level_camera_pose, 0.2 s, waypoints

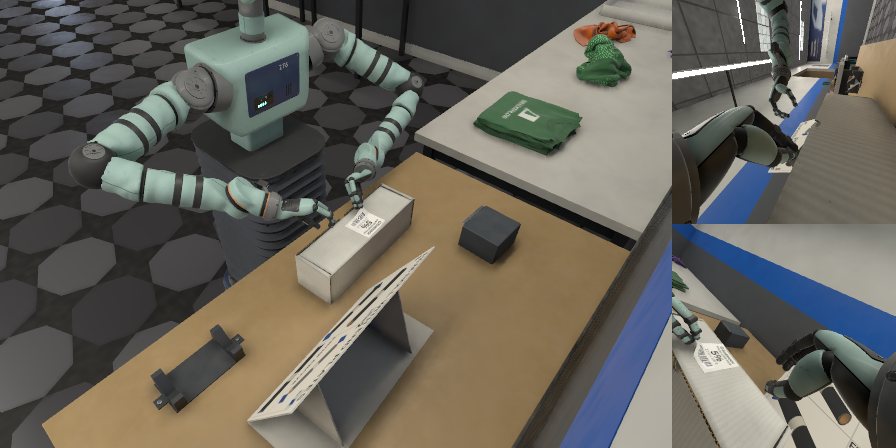R -39 712 746, 57 82 10, 82 -54 -20, 26, tips 13 20 105, 18 59 105, 3 59 105. L 49 778 885, 13 44 -89, 55 71 43, 0, tips 10 -34 104, 18 -38 104, 3 -39 105. Base. Camera 1705, -1 69 72, 100 1 0
R490678437557582510582446480026t500500500i500500500m500500500 L512695471513544411555571543000t500500500i500500500m500500500 B500500500

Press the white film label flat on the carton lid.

R491678437556582510582446481026i500499499m500499500 Lt503494498i499504499m500501499
